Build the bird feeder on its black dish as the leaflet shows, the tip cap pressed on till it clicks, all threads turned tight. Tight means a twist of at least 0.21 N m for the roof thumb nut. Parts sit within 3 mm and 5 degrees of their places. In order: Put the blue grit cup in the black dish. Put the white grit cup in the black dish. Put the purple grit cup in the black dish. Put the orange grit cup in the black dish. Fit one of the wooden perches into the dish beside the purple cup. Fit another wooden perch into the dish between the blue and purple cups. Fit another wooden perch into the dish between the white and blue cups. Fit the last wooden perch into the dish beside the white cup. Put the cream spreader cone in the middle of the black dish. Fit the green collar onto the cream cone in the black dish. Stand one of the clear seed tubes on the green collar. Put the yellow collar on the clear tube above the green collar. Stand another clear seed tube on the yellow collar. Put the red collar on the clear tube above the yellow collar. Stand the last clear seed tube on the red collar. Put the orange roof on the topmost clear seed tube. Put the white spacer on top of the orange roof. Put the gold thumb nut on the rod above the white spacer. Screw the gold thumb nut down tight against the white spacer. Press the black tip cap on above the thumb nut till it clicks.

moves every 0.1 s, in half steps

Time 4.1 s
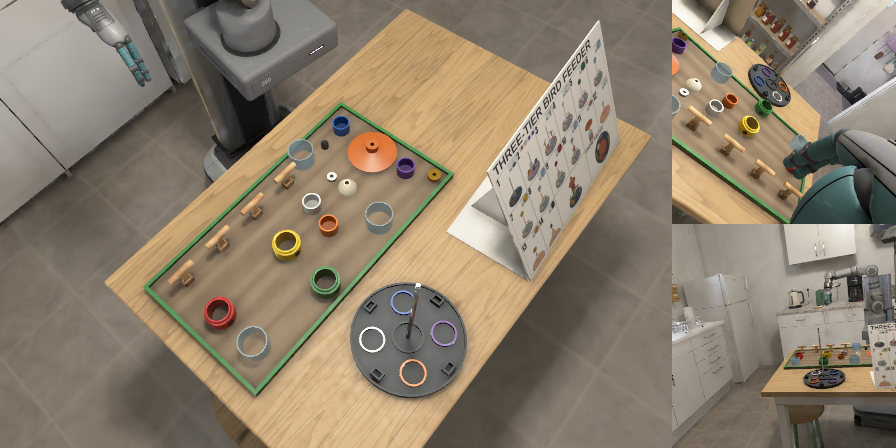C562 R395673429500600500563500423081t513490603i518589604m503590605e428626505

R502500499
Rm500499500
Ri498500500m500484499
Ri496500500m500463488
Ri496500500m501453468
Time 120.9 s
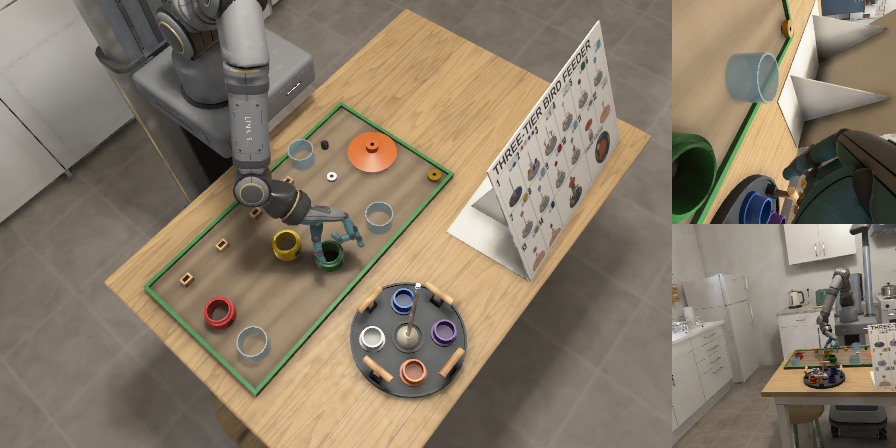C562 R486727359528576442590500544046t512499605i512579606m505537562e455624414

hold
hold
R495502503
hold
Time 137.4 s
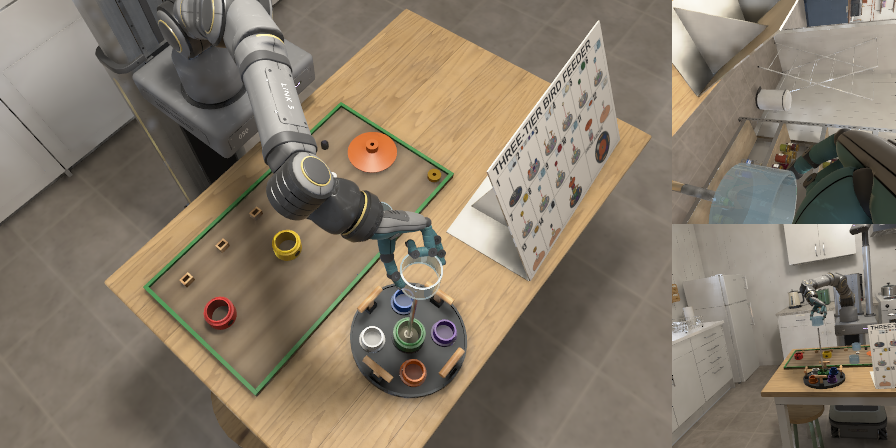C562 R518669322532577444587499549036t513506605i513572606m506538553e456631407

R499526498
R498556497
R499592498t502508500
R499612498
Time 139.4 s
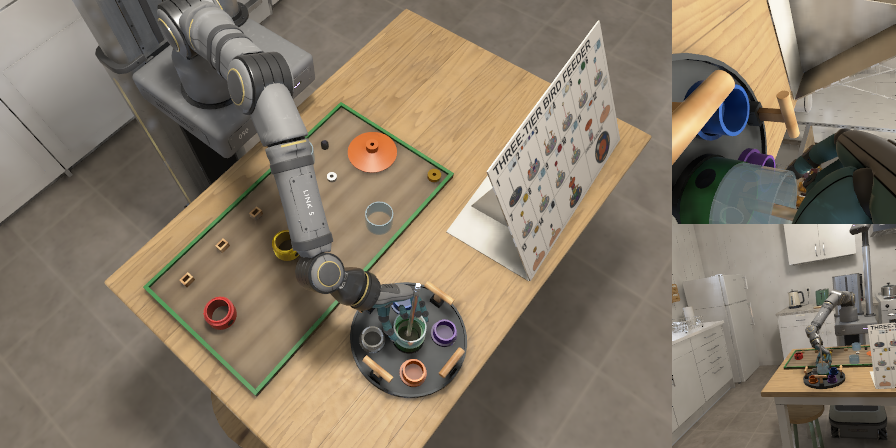C562 R518732322532577444587500549035t513507605i513572606m506538553e460656397

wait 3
Rt501504500i500496500
Rt501500500i501500500
R499498498t500499500i500501500
Rt500498500i500502500
Rt500498500i500502500
Rt500497500i500503500
Rt500497500i500503500m500500501
R499496503t500497500i499503500m500499505
R494486509t500497500m500500505
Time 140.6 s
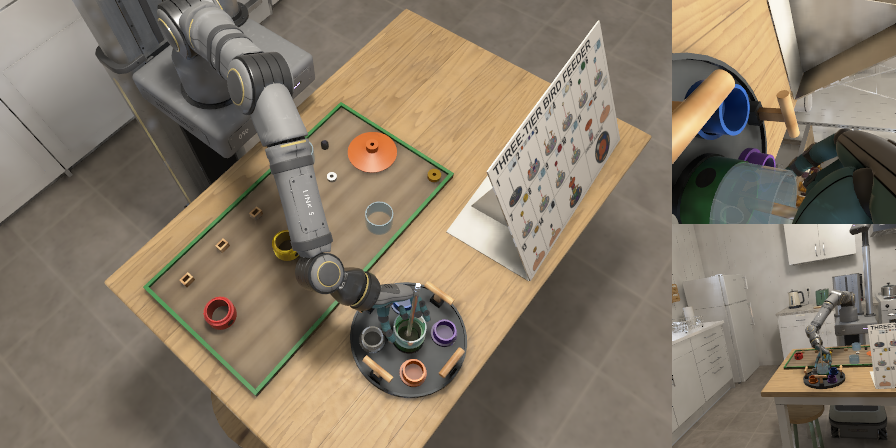C562 R518732321532577444587500549043t512502605i513578606m506537554e460656397

R486472519m500500505
R462464540i500501500m500500505
R437462560
R416472575e486404539
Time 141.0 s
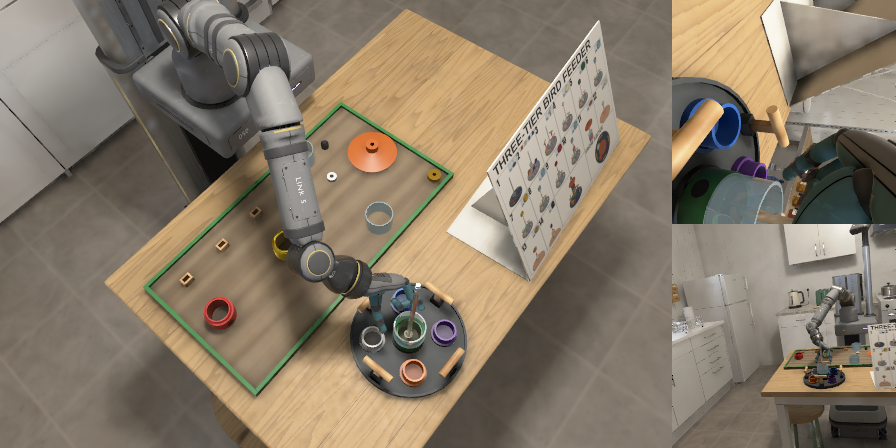C562 R513728326532577444587500549046t512500605i512579606m506537561e460646400

R404484583m500500501
R398496585
R395500584
R392502584
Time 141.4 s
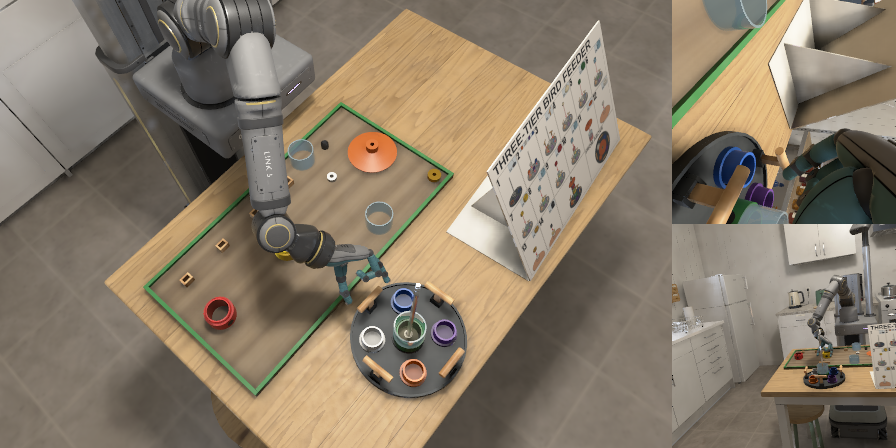C562 R498726339532576444587500549046t512500605i512579606m506537562e456633406

R392504584
R392504584
R392504584
R394504583
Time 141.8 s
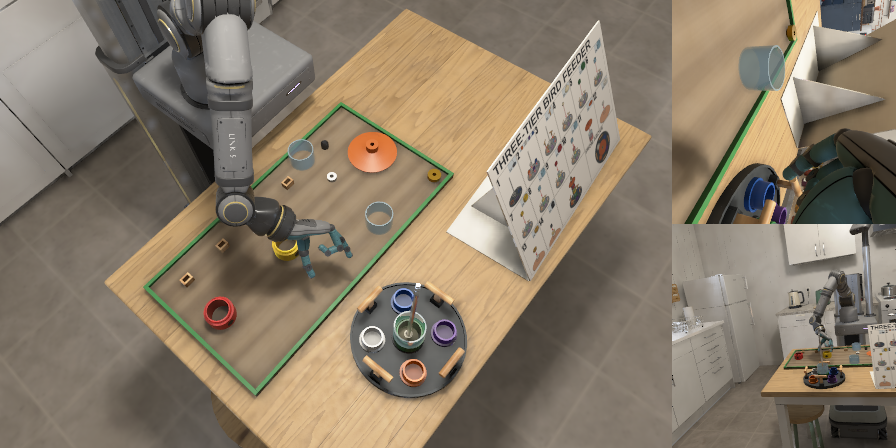C562 R481726353532576444587500549046t512500605i512579606m506537562e450625409

R394506583
R395508584
R401510578
R428508557
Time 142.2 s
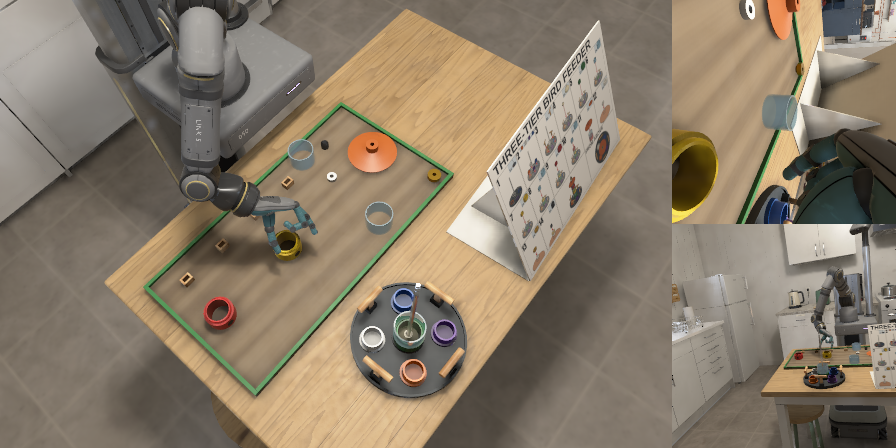C562 R464727366532577444587500549046t512500605i512579606m506537562e444621410

hold
hold
hold
hold
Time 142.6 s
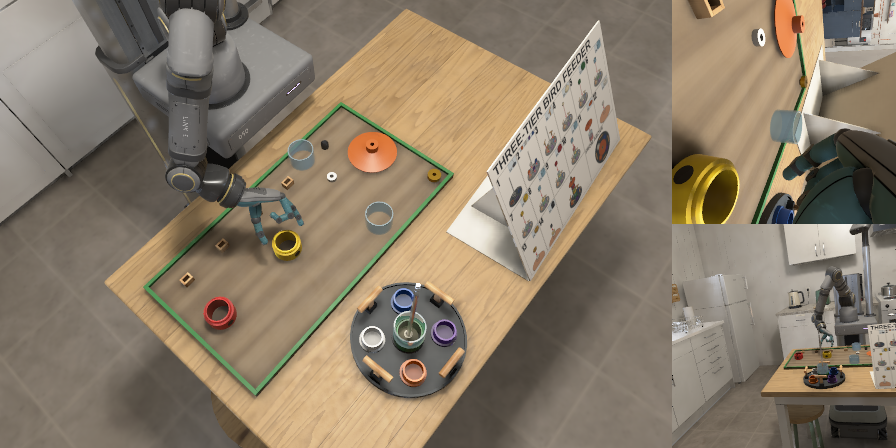C562 R459728370532577444587499549046t512500605i512579606m506537562e443621409

R500500500
R500514500498500501500e513514491
R500540500
R500560500
R500568500
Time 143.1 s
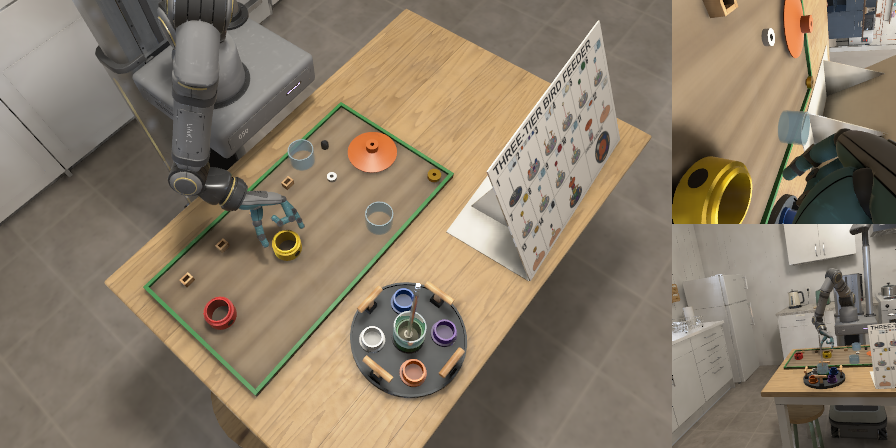C562 R459733369531577444587500549046t512500605i512579606m506537562e445624406

R500560500
R500546500
R501530502
R500516500
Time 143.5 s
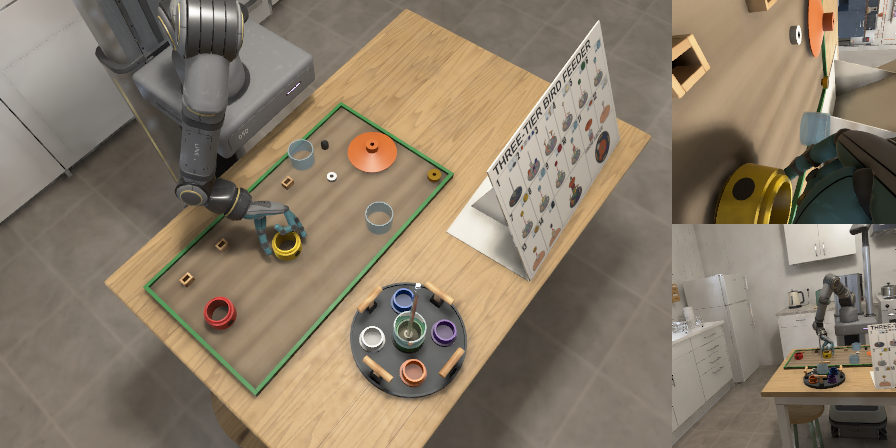C562 R459741370531577444587500549046t512500605i512579606m506537562e446632401

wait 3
Rt500501500i500498500
Rt500503500i500496500
hold
Rt500503500i500496500
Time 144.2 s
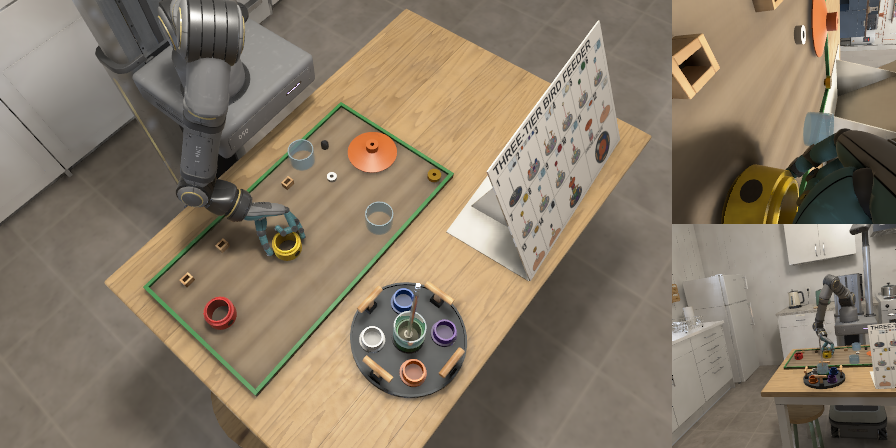C562 R459742370531576444587500549041t512503605i513575606m506537562e447632400

Rt500503500i500496500
hold
Rt500503500i500496500
hold
Rt500499500i500499500
Rt501504500i501495500m500500499
R500498500t501507500i501493500m500500497
R500488500
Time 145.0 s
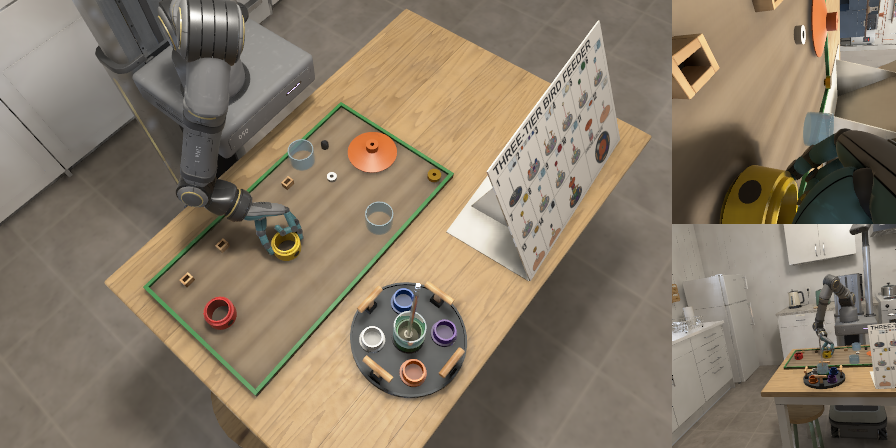C562 R459742370531576444587500549036t513505605i513571606m506537560e447632400

R505472497t500508500i500492500m500500497
R524444481m500500497
R547420463
R567404446m500500497
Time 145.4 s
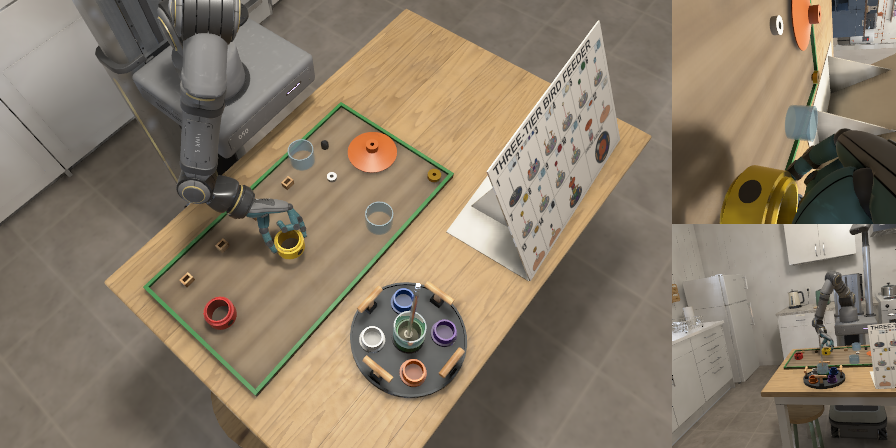C562 R463733366531577444587500549036t513505605i513571606m506537557e446626405

R577398440
R581396434
R583396433m500500498
R580396433
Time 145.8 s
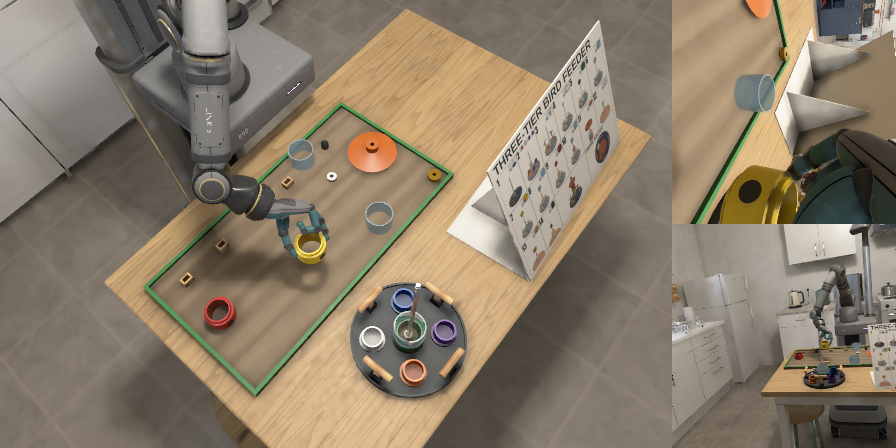C562 R476717356531577444587500549036t513505605i513571606m506537554e445618414

R580394433
R578394434m500501499
R578392434
R576392433
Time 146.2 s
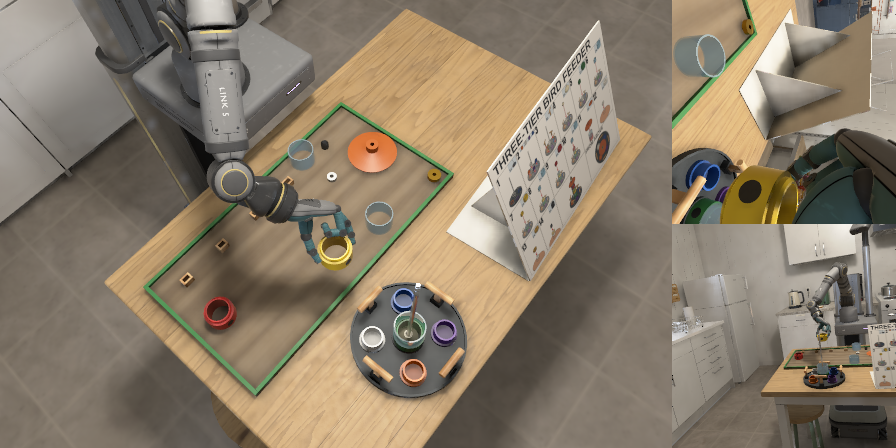C562 R488700346531577444587500549036t513505605i513571606m506538553e446615419

R574390435
R571390434
R571390434
R574394432
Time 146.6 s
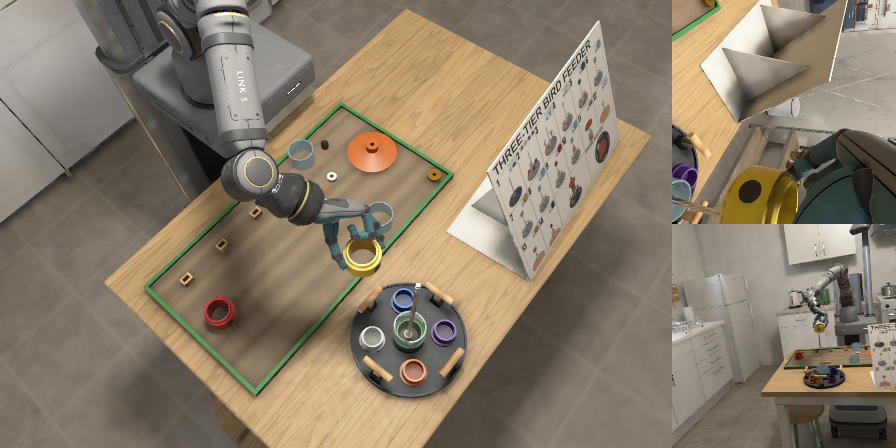C562 R500683335531577444587500549036t513505605i513571606m506538553e448617418

R581402430
R593424427
R599448429
R578472451
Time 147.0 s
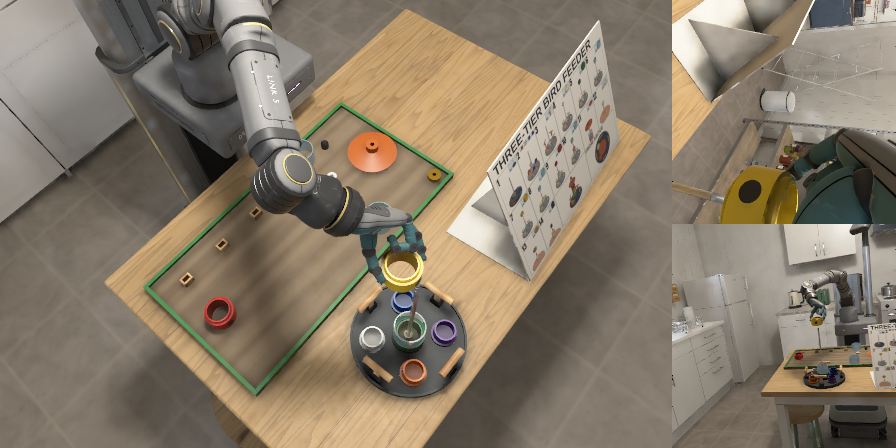C562 R514671324531577444587501549036t513505605i513571606m506538553e454626410

R547488473
hold
hold
hold
hold
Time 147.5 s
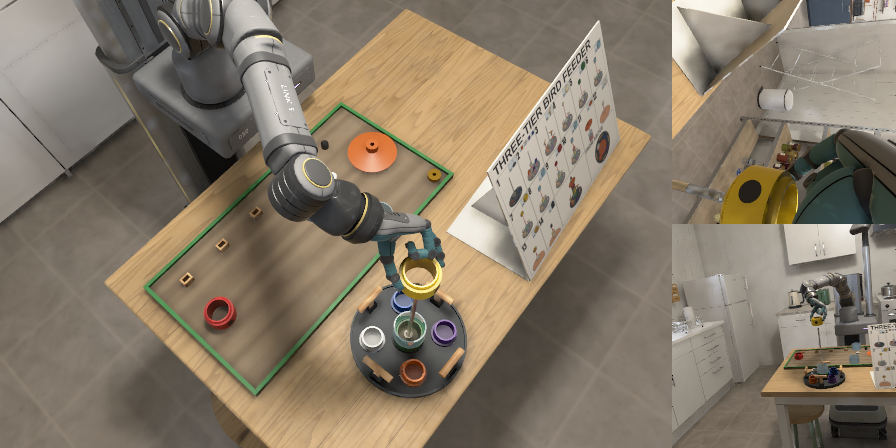C562 R519670322531577444587500549036t513505605i513571606m506538553e455631406

R500526500500498500500
R500556500500496500500
R500592500
R500614500
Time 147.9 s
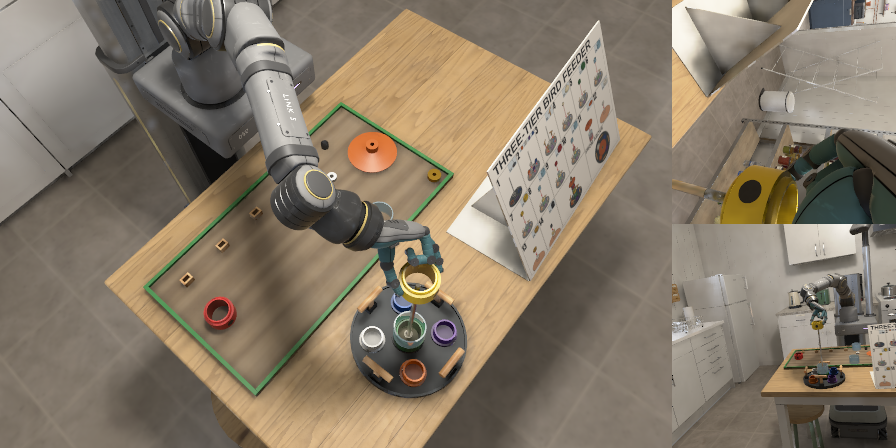C562 R519677322532577444587500550036t513505605i513571606m506538553e456633406

R498628501
R498634501
R498636501
R500636500
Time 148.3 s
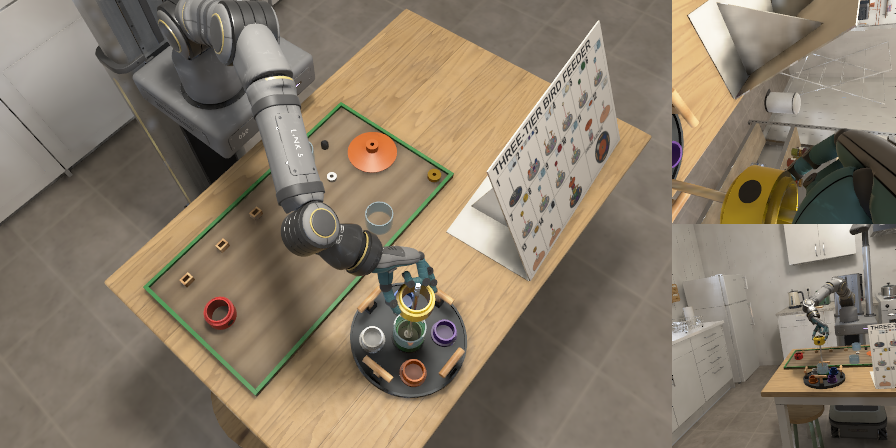C562 R519698322532577444586500550036t513505605i513571606m506538553e458638403

R500636500t499508500
R498630501
R498602501
R498570501
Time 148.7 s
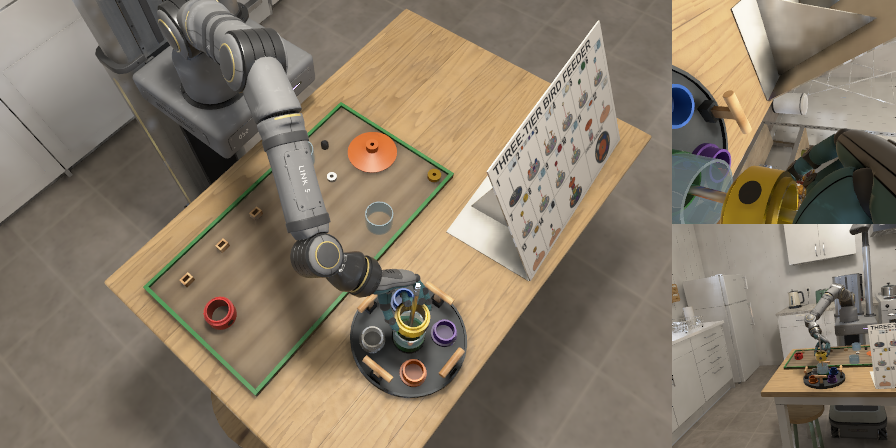C562 R519719322532577445586500551036t512505605i513571606m506538553e459647399

R498540501
R498524501
R500516500
R500512500
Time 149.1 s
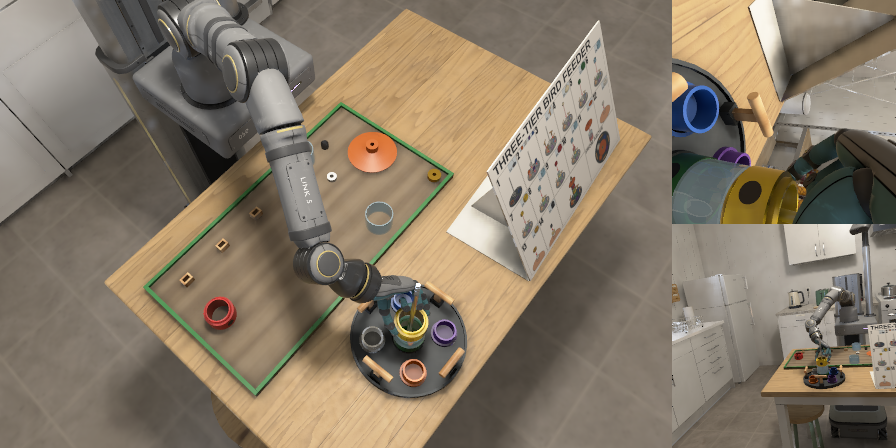C562 R519724322532577444586500550036t512505605i513571606m506538553e459650398

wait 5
R500500500
hold
hold
Rt500504500i500496500
R500498500t501500500i501500500
Rt500499500i500501500
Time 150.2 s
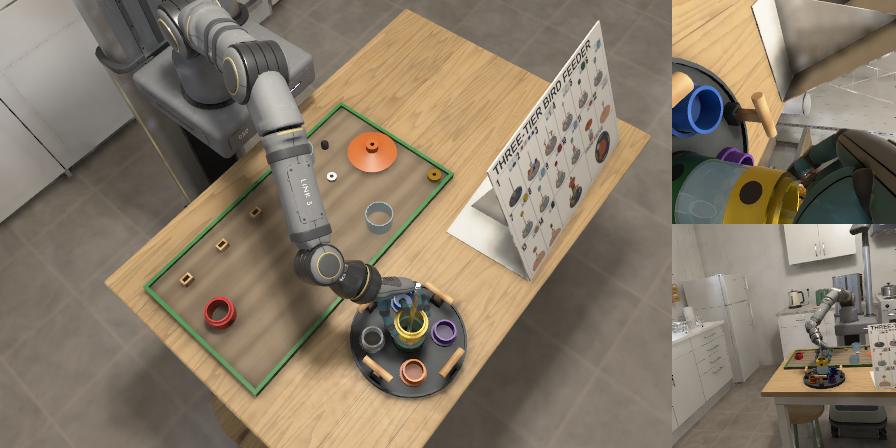C562 R519725322532577444586500550038t512504605i513572606m506538553e459651398

Rt500498500i500502500
Rt500498500i500502500
Rt500497500i500503500
Ri500504500m500500501
R498496501i500504500m500499505
R494486509m500498506
R490474521500498500500m500499506
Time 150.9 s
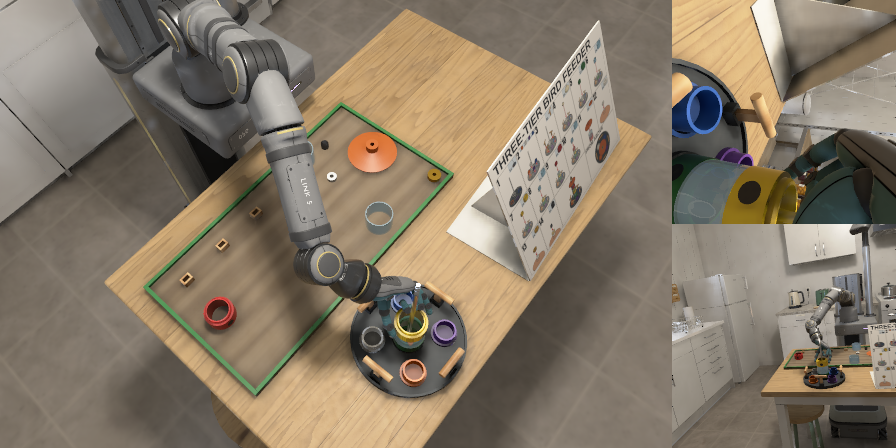C562 R518725322532577444586500550044t512501605i513578606m506537557e459650398

R482468551500488500500m500500505
R475470580500476500500
R473482606500466500500
R474496617500460500500
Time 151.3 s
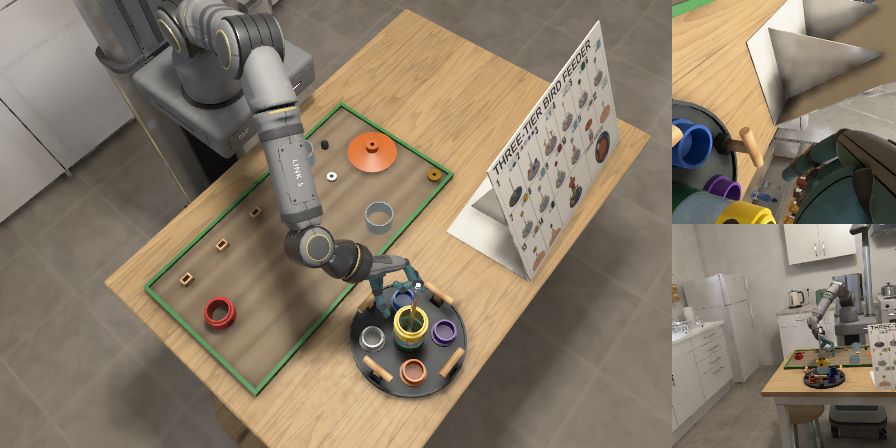C562 R515720333538576447581500559044t512501605i513578606m506536562e459640403

R476508624503458501500
R477514625503458501500
R477516625503458501500
R475518626500458500500
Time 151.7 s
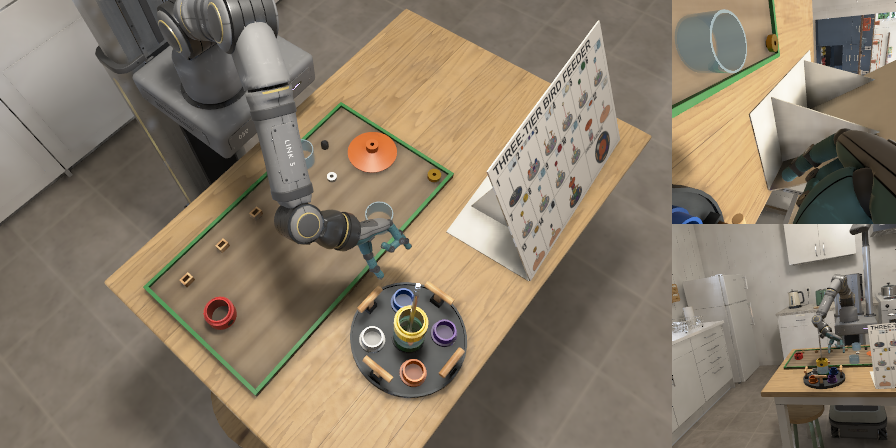C562 R512722352548576457566500575044t512501605i513578606m506536562e457632408

R477518625500458500500
R477518625501456502500
R479520624503456501500
R478522617503460501500
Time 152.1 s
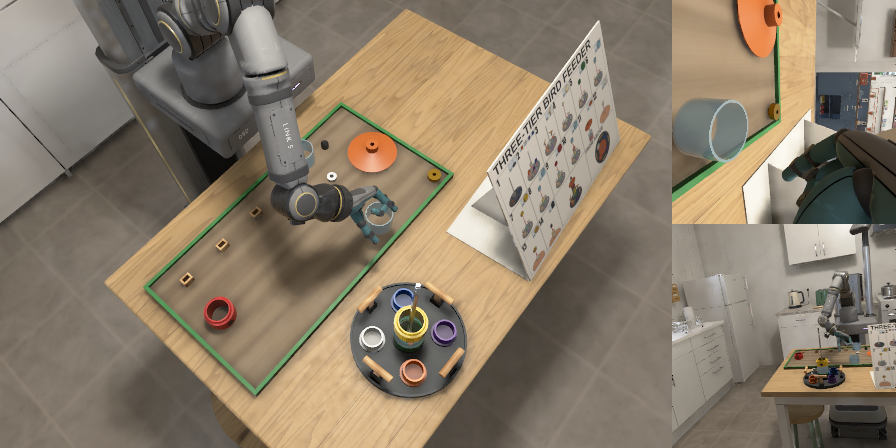C562 R508725373557576469547501588044t512501605i513578606m506536562e457627412

R484518586503470501500
hold
hold
R499502506
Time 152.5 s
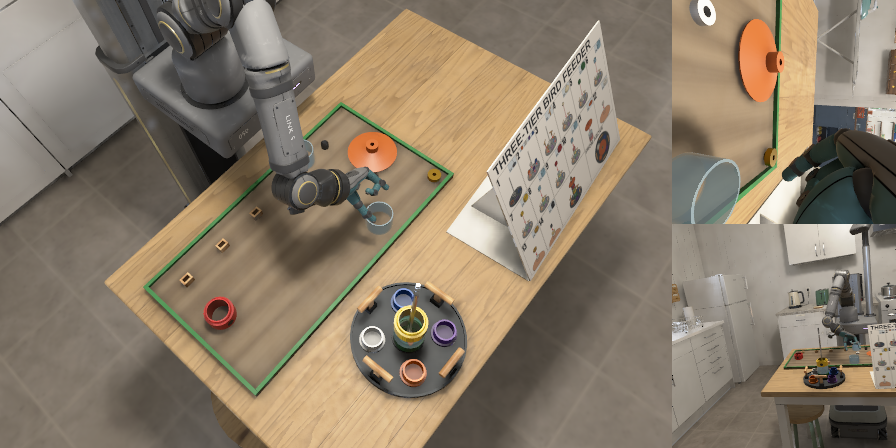C562 R506727384560577477536500593044t512501605i513578606m506536562e457626413

hold
hold
R499526498
R499552498
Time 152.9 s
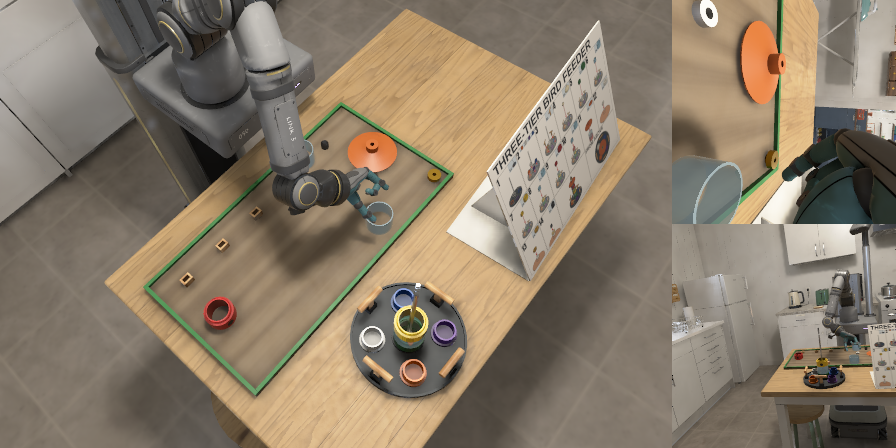C562 R506729384560577477535500594044t512501605i513578606m506536562e458627413

R499568498
R500566500
R500552500
R500538500
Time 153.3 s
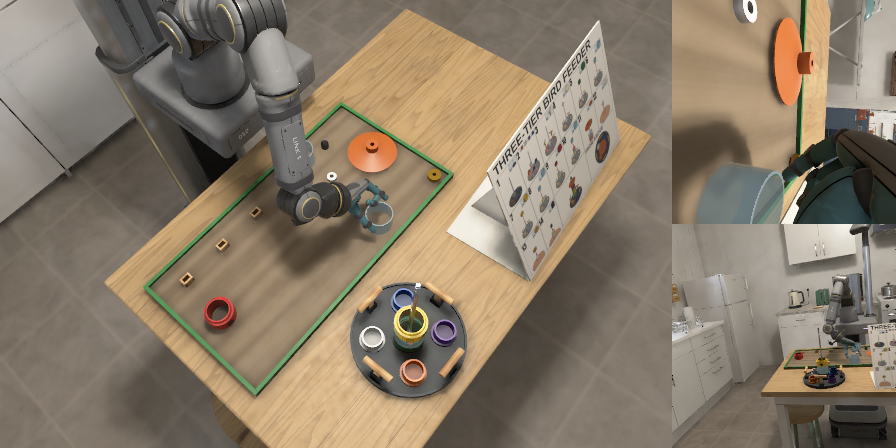C562 R506739384560577478535500594044t512501605i513578606m506536562e460634409

R499522498
Re508508502
hold
R500500500
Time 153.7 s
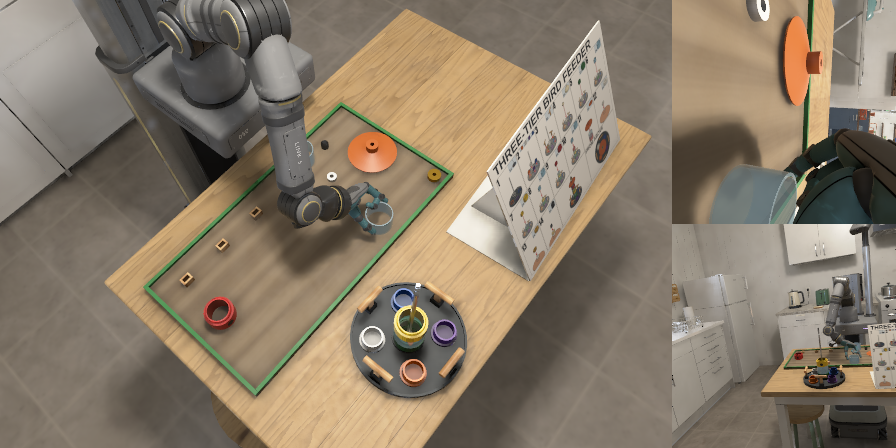C562 R506741384560577477535500594044t512501605i513578606m506536562e462636408

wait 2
Rt500504500i500497500
hold
Ri500497500
Rt501503500i500497500
Ri500497500
Rt500503500i500497500
Rt500501500i500499500
Rt500504500i500495500m500500499
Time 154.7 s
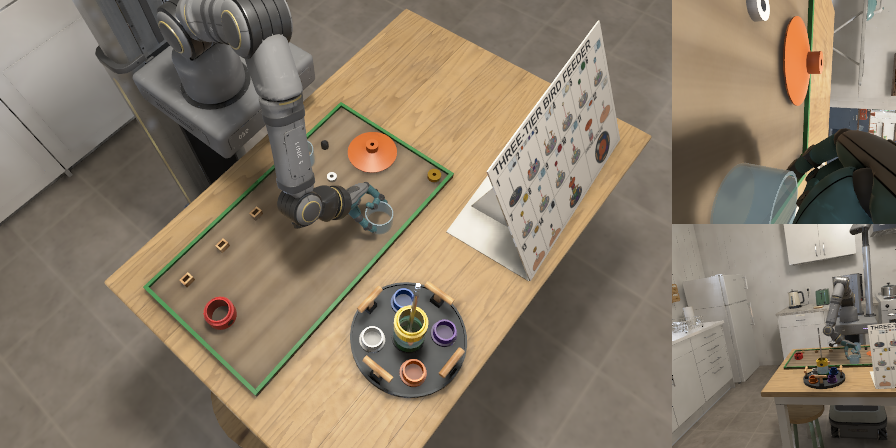C562 R506741384560577477535500594037t513505605i513573606m506537562e462636408

Rt501507500i501493500m500500497
hold
R500494500t500508500i500492500m500500497
R500482500t500508500i500492500m500500497
R501458484
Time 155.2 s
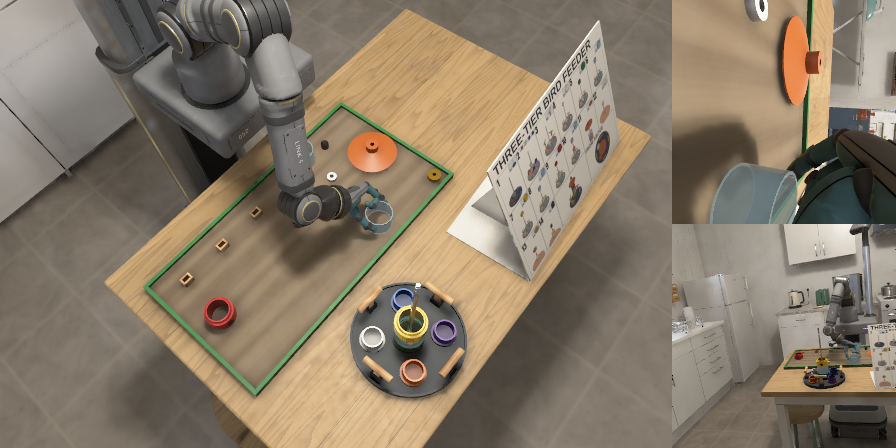C562 R506740384560577477535500593036t513506605i513572606m506537558e462635408

R505428455m500500497
R508406427500510500500
R510392408500524500500
R511388403500538500500m500500498
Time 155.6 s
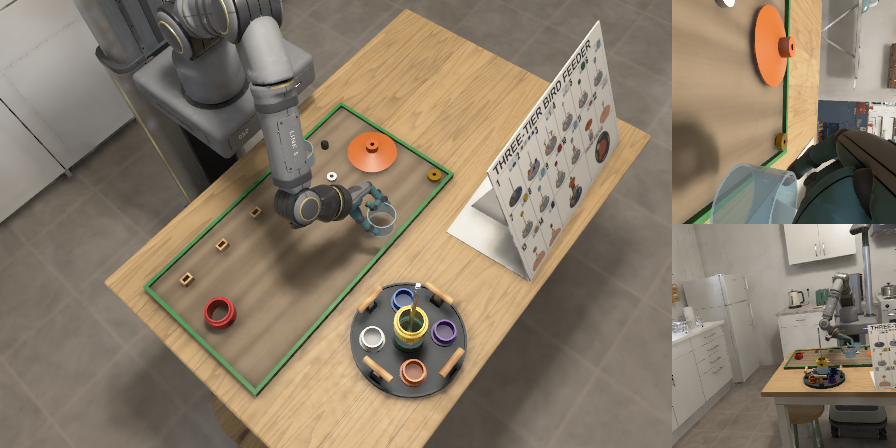C562 R508727375559577475540500592036t513506605i513572606m506537555e459630410

R511384403500546500500
R513382406499548498500
R513380409499550498500m500501499
R512378412499550498500
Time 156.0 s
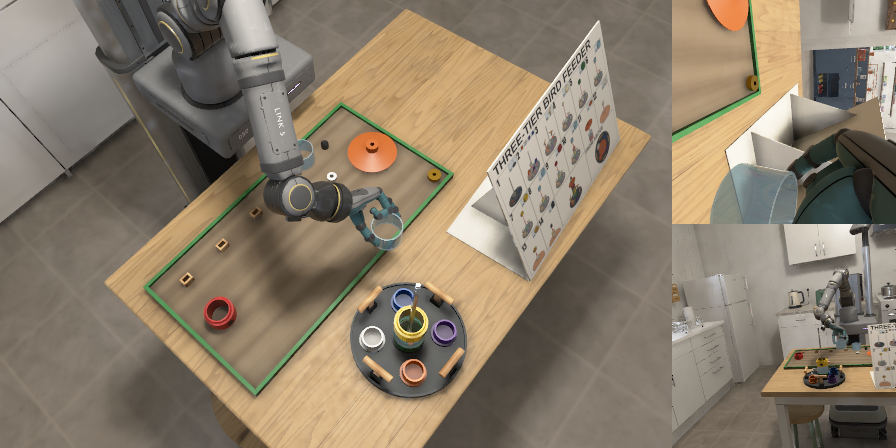C562 R509709359550577461561500579036t513506605i513572606m506537553e454623414

R512374414500550500500
R512372419500550500500
R513370420499550498500
R517372418499552498500
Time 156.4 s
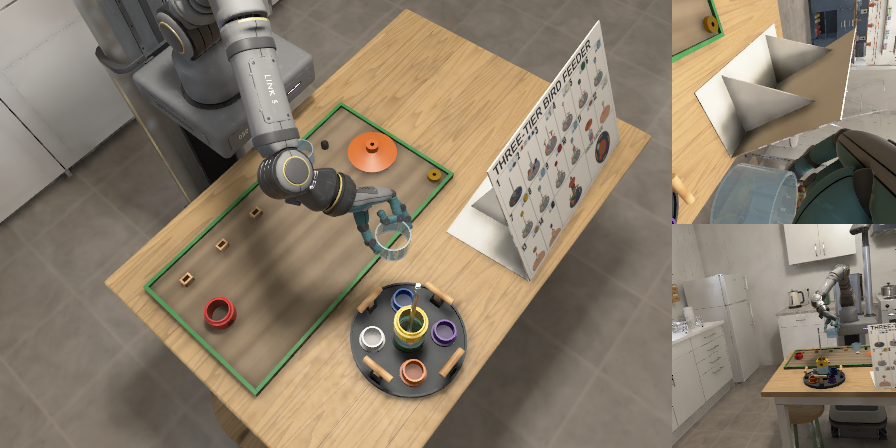C562 R511689345537577448581500559036t513506605i513572606m506538553e451618419

R523376416499550498500
R532392405499544498500
R543422390499534498500
R541454401
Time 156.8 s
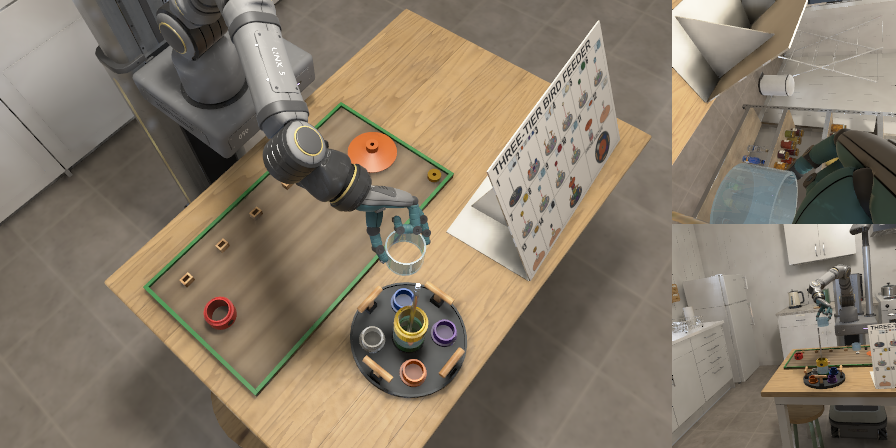C562 R515671330524577441593500537036t513506605i513572606m506538553e454620418

R530482434500510500500
hold
hold
hold
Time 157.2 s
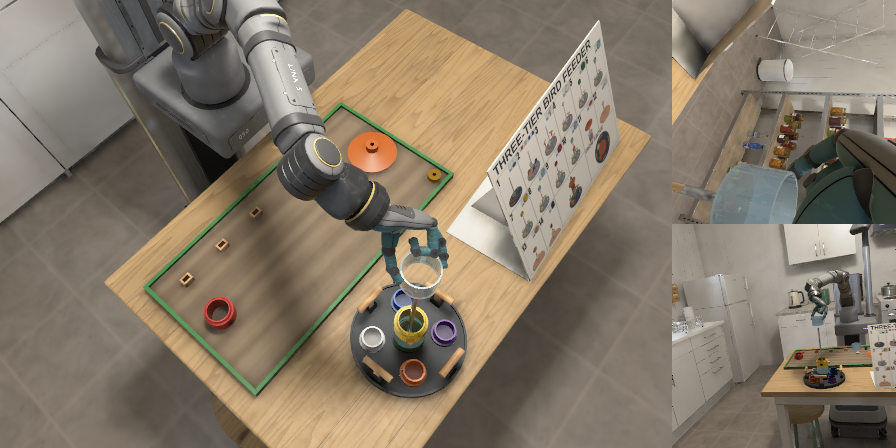C562 R519669322521577440594500533036t513506605i513572606m506538553e457627412

hold
R499528498
R499556498
R498596497
